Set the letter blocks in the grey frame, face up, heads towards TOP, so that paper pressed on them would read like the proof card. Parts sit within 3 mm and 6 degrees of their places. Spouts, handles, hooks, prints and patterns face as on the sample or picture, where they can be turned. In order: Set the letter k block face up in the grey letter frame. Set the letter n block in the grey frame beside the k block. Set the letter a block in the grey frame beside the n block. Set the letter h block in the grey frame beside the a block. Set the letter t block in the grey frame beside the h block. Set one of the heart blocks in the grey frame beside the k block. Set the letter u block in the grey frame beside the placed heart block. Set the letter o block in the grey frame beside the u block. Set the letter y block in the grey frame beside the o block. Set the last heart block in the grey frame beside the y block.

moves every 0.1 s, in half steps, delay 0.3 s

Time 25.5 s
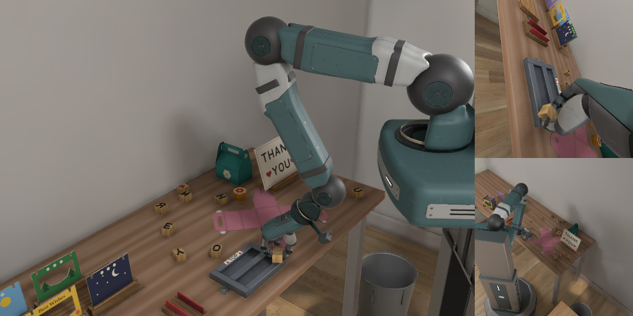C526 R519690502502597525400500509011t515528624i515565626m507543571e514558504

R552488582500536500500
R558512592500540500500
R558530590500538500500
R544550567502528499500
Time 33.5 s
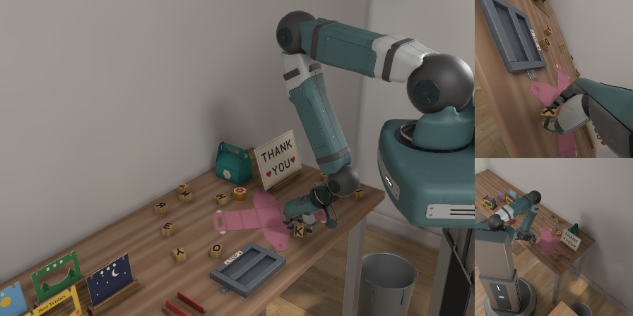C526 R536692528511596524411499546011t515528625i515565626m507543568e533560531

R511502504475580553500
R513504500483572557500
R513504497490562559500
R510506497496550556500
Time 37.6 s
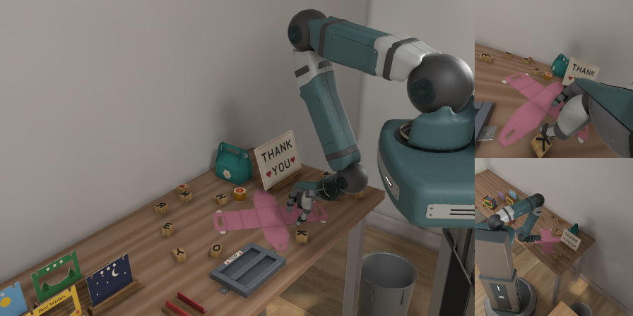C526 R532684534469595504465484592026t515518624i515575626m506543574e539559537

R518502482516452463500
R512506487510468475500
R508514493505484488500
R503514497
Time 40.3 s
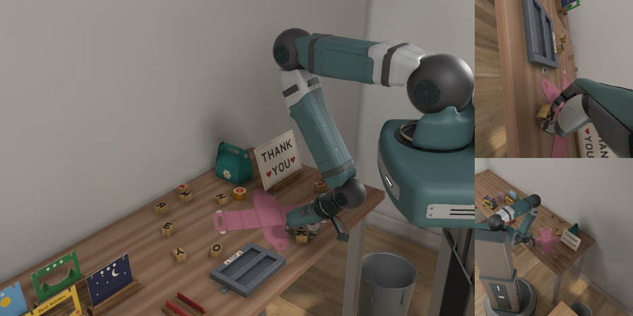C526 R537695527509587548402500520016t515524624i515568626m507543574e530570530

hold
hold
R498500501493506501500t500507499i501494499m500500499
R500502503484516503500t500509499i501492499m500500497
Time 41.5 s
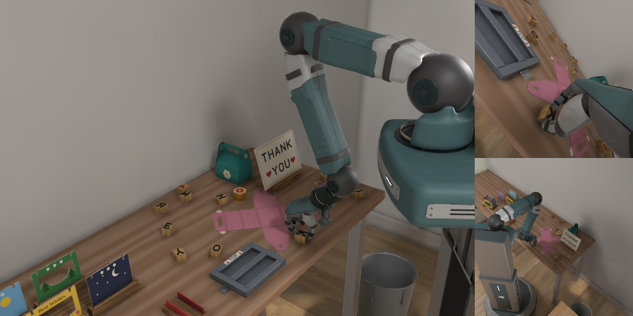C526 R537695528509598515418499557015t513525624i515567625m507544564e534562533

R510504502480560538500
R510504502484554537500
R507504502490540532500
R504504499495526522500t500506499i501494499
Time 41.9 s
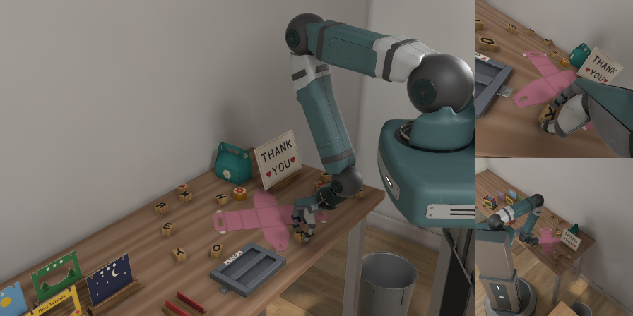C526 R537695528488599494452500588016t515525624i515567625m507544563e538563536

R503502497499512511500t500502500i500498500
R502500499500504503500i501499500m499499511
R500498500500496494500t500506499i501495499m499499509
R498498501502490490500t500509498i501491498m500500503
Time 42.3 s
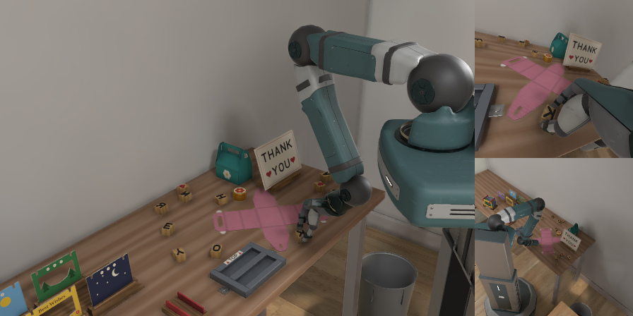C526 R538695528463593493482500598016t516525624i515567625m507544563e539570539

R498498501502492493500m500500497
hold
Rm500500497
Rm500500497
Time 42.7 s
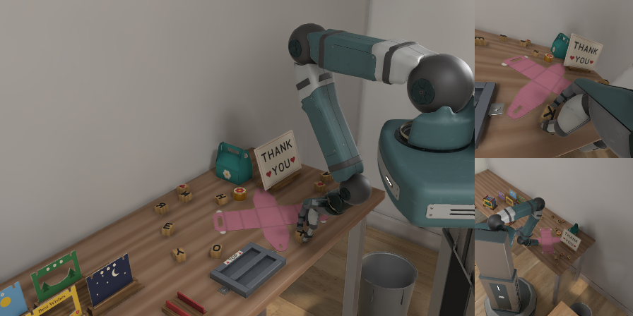C526 R538695528467594493478500598015t515525624i515567625m506543570e540569539

R499498498m500500497
R499486498
R495470497500498500500t501508498m500501498
R477448485500490500500
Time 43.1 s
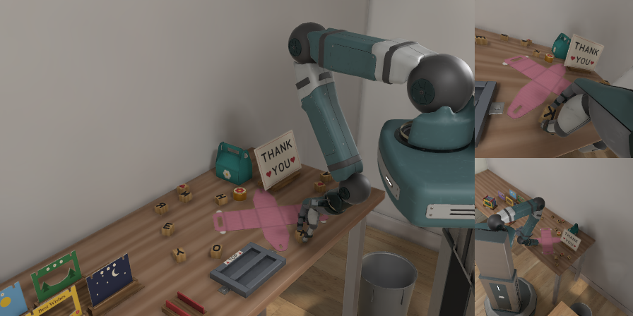C526 R538695528467594492478500598015t515525624i515567625m506543566e539569539

R453436469500480500500
R420448447500466500500m500501499
R394470428500456500500
R378488415498452501500
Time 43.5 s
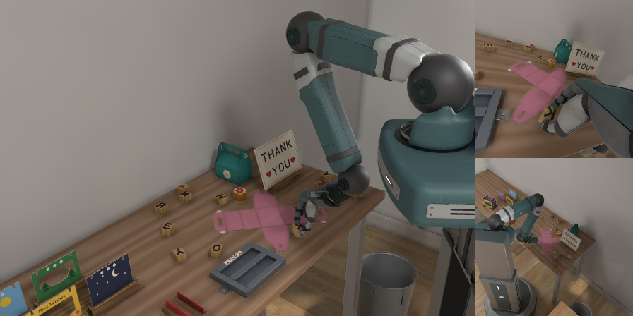C526 R534687526467594491473500596015t515525624i515567625m506544564e538562536

R371498411498454501500
R372500409498456501500
R382502414498462501500
R405508432498472501500
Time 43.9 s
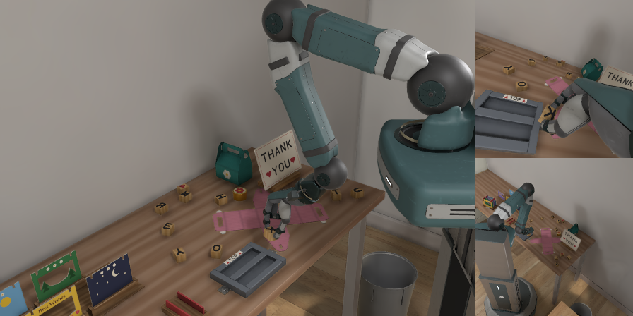C526 R516681513471594483449500586016t516525624i515567625m506545563e523550517

R433516449498482501500
R464524473498490501500
R487524488
R497516497
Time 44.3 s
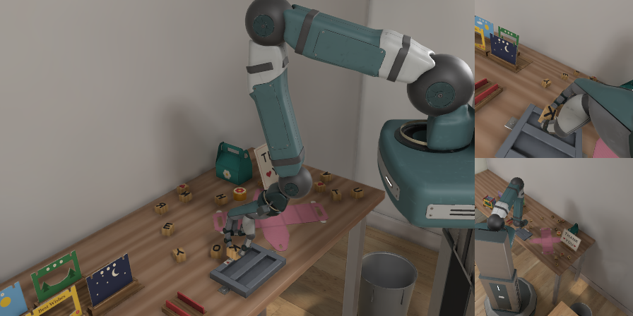C526 R491682495477594475427500568016t516525624i515567625m506545563e514547497

hold
hold
hold
hold
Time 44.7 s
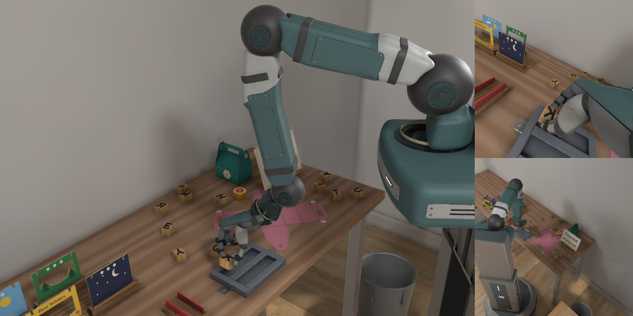C526 R488687493478594474425500566016t516525624i515567625m506545563e512551494

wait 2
R501508502
R501518502502500499500
R500520503
R500516500
R500512500500500500500
R499512498
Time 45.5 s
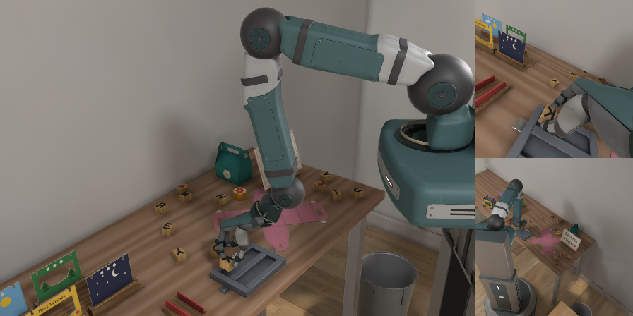C526 R488688493477594474425500566016t516525624i515567625m506545563e511553494

R499512498
R497510497500498500500
R497506497
R497502497
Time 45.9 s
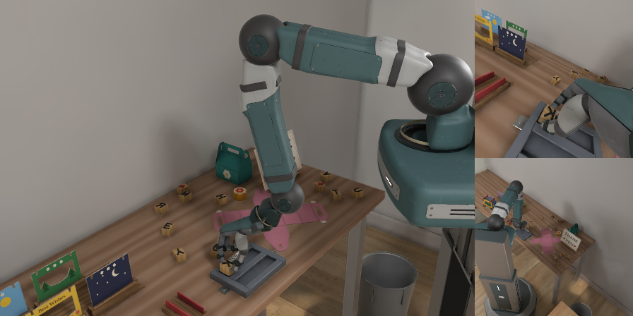C526 R488691493478594474425500566016t516525624i515567625m506545563e511556494

hold
hold
hold
Rt500504499i501496499
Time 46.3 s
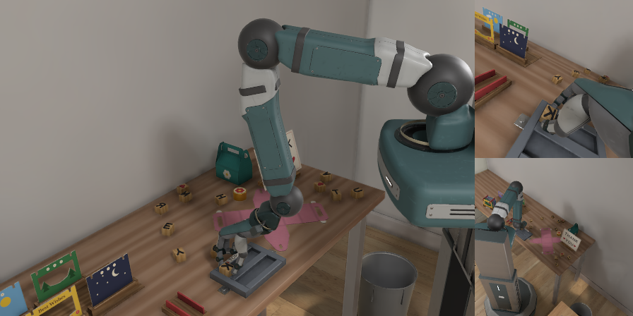C526 R488693493478594474424500565016t516525624i515567625m506545563e510557494

Rt499500500i500499500
R500498500t500498500i500502500
R500494500t500496500i500504500
R500482500t500496500i500504500
R498470501t500498500m500500502
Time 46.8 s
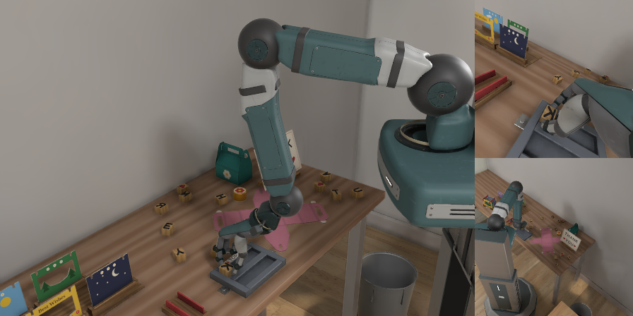C526 R487693492478594474424500565017t515525624i515568625m506545563e510557494

R495462515502502499500m500499505
R488460539503504497500m500500506
R477474572506508495500m500500506
R467490602508510493500m500499505
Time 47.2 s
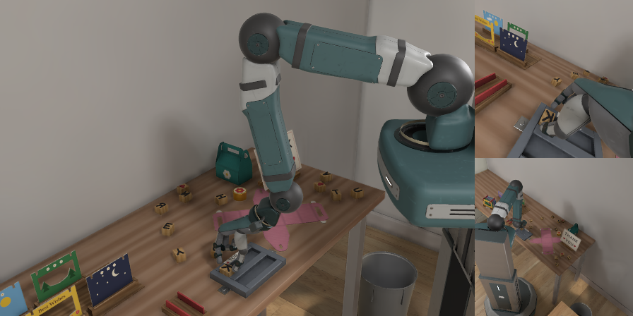C526 R487689493478594474424500565023t515521624i515572625m506545563e511554494

R459498622510510494500m500499504
R458498633510510494500m500500503
R457498637509508492500
R458498639509506492500
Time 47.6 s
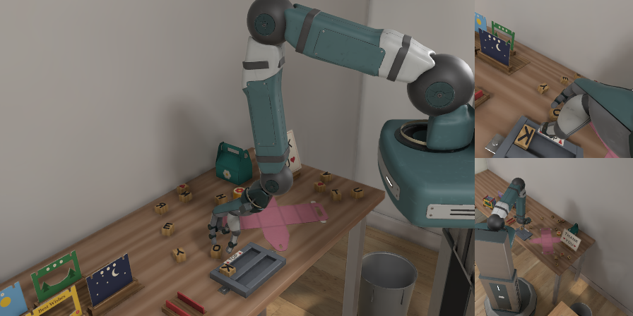C526 R484684503479595478427500568023t515521624i515572625m506544570e516547501

R458500639511504491500m500500501
R458500639511502491500
R460498637509502492500
R460498637508500491500
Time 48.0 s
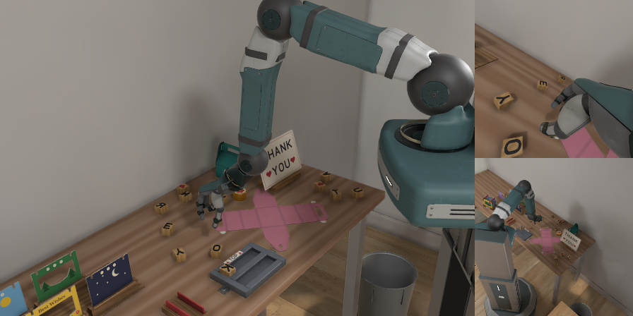C526 R473684534484598486432499573022t515521624i515573625m506544574e521548513

R458500636508498491500
R460500629509498492500
R468500607508498493500
R477502580505498496500
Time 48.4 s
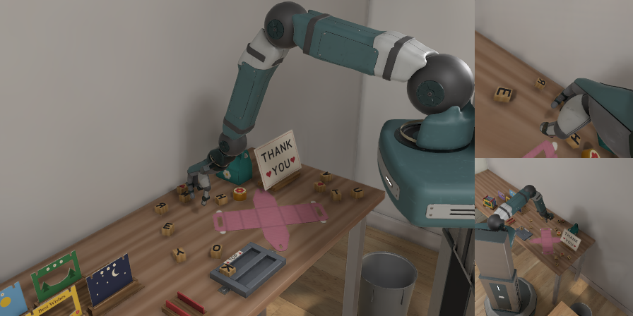C526 R465684559490599491432499574022t515521624i515573625m506543574e525555522

R487510546
R494516521503500500500
R500512506
hold
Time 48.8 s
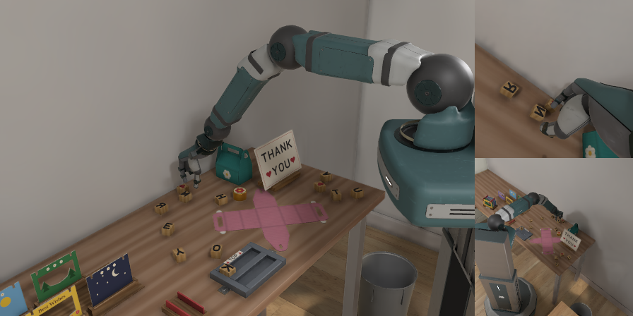C526 R457684586497600496431501572022t515521624i515573625m506543574e528569528

hold
hold
hold
R496506495500498500500
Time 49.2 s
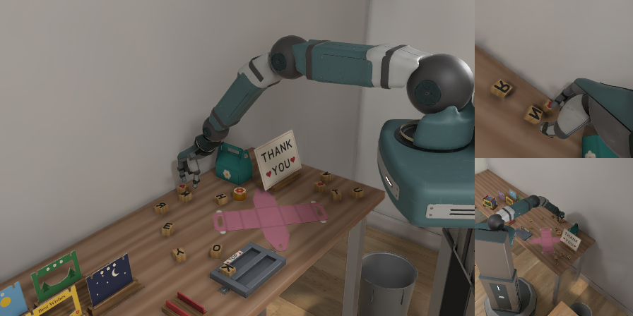C526 R456686588497600497431500572022t515521624i515573625m506543574e528574528

R491512492
R487520488500496500500
R484524485500496500500i500499500
R485528486500496500500t500501500
R489526491t500506500i500493500
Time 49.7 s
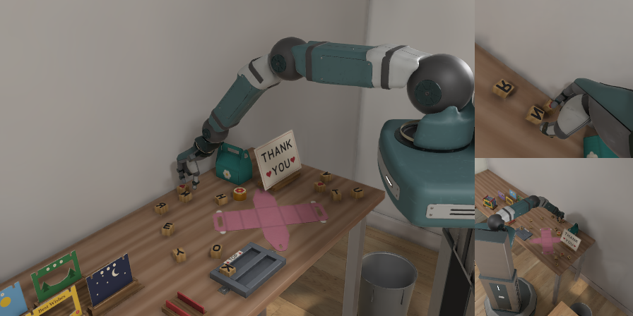C526 R455687588497600497430500572022t515521624i515573625m506543574e528575528

R495522494500498500500t500501500i500498500
R497514497t500504499i501495499m500500498
Rt500504500i500494500m499500500
R500502500t500503500i500495500m500500501
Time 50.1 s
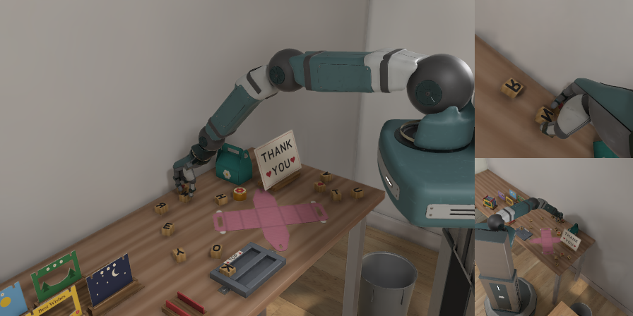C526 R452693585497600497429500570020t515522624i515571626m506543574e527581526

Rt500503500i500496500m500500501
Rt500501500i500498499
R502498499t500502500i500496499m500500498
R502486499m500500497
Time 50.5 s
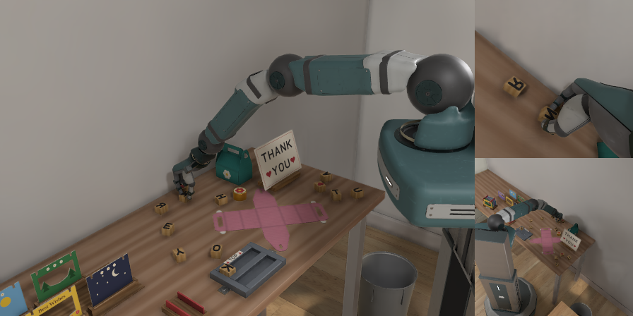C526 R452695585497600497428500570013t515526624i515565626m506543574e527584526

R502470496t500503499m500500497
R506448479500498500500t500505499m500500497
R513436454500496500500i500496499m500500497
R523448422500492500500
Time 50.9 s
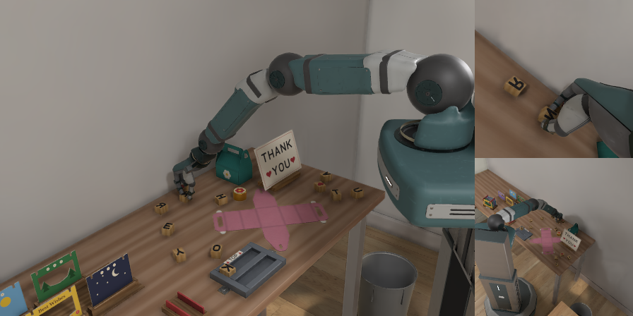C526 R452694585497600497428500570013t515526624i515564625m506543572e527582526

R531470397500490500500
R533488382499488498500
R535500378499486498500
R533514382499486498500
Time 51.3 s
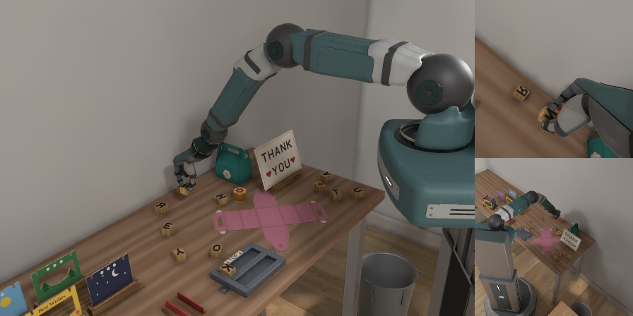C526 R455683576497600497426499567012t515527624i515564625m506544569e525564524

R531528392499486498500
R522548418499490498500
R513558447499494498500
R505552472500496500500
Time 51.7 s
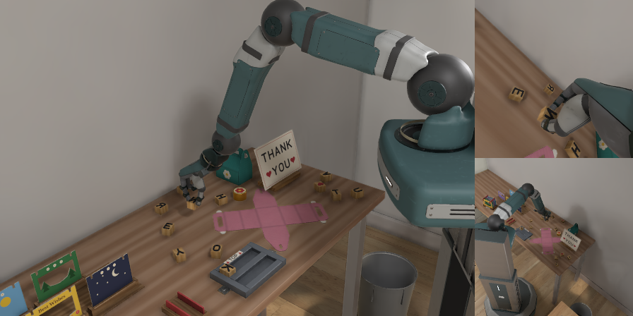C526 R463682551497600497420499560012t515527624i515564625m506544569e522551516

R501534489500496500500
R499518496506488495500
R497508497515476493500
R498504494528456489500
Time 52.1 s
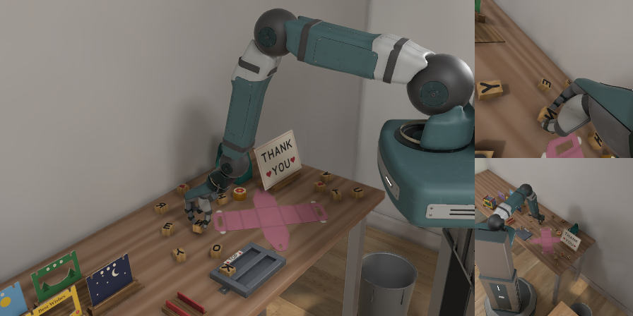C526 R466693539498600497417500555012t515527624i515564625m506544569e519557513

R498504491539442485500
R499506490546436487500
R502506490548440491500
R505508490550446497500
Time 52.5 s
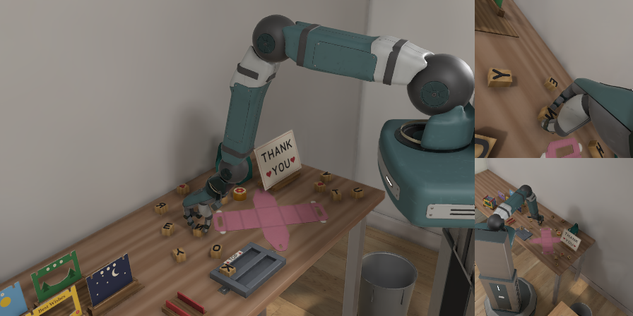C526 R466695538502600508408499540012t515527624i515564625m506544569e518559512

R505508490548452501500
R505506493538466502500
R505506496525480502500t500502500i501497500
R503504497513490502500t500501500i500499500
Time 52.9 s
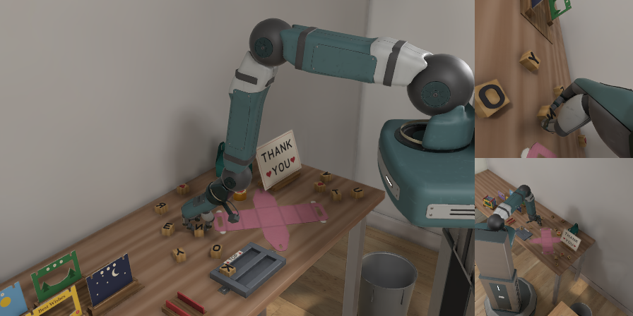C526 R466695538500592538400499502012t515527624i515564625m506544569e516561510

Rt500499500i500501500
Rt500497500i500503500
Rt500495500i500505500
R498500501497502500500t500490500i500512500m500500502
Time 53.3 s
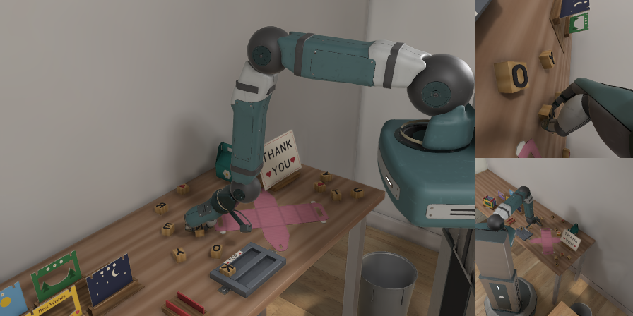C526 R466695538488580558402500480012t515527624i515564626m506544569e515564509

R498498501492506499500t500493500i500510500m500499503
R497496505475522498500t500495500m500499503
R497494508458538497500m500500503
R496492511445554500500m500501503
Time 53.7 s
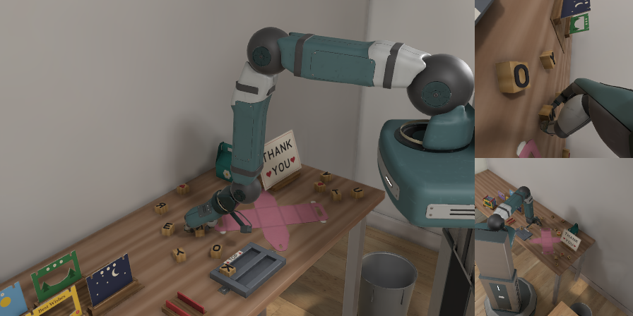C526 R467696538488580558402500480018t515523624i515568626m506544569e515564509

R496494511439568505500
R499496511438580514500
R503498510441586524500
R506498510446588533500
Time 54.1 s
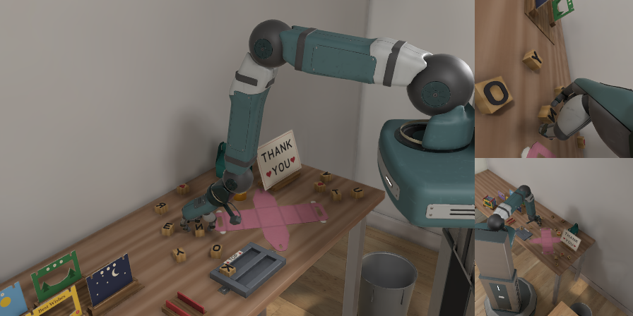C526 R466695538501594535400499506028t515517624i515577626m506543573e516560510

R508500509451584542500
R511502507458576546500
R514504504465566548500t500501500i500498500
R511504501475546542500t500505500i500495499m500500498
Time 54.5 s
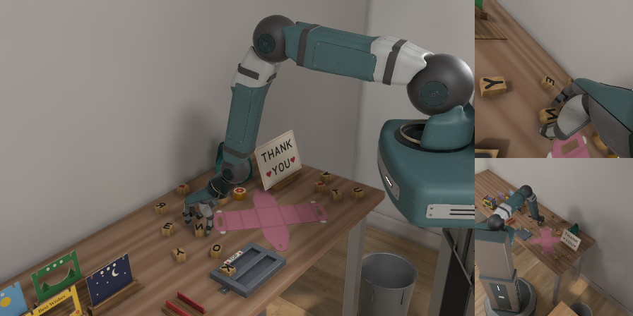C526 R466695539493599493421499562029t515517624i515577626m506544574e518559514

R507504499486528530500i500494500m499500500
R503500500493514516500t500502500i500497500
Rt500503500i500496500m500500499
Rt500504500i500495500m500500501
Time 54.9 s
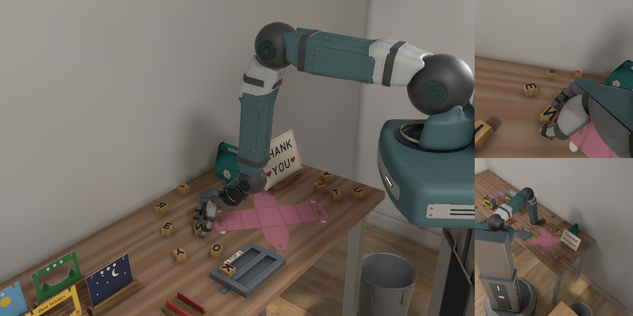C526 R467695539455587480459500591026t515518624i515575625m506544574e519564516

Rt500504500i500495500
Rt500504500i500495500m500500501
Rt500501500i500498500
Rt500503499i500496499m500500498
